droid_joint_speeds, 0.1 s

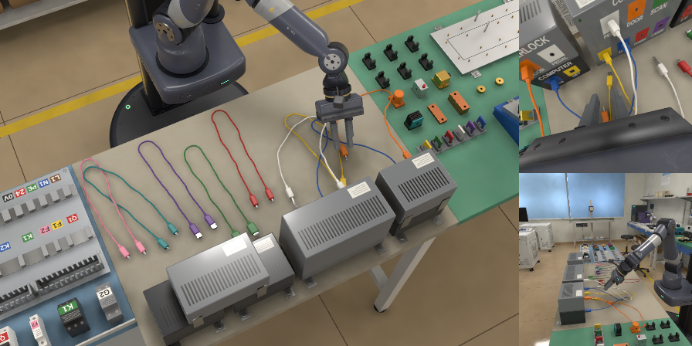R joints -30 35 77 -40 43 66, 624 212 100, 64 -14 -76, -21 -98 0, 25. Torso joints 356. Base. Camera 1267 -398 1503, -42 24 -88, 46 89 2

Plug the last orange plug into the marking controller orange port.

[-0.32, 0.16, 0.11, -0.34, 0.21, 0.81, 0.78, 0.001, 0.000, 0.000, 0.00]
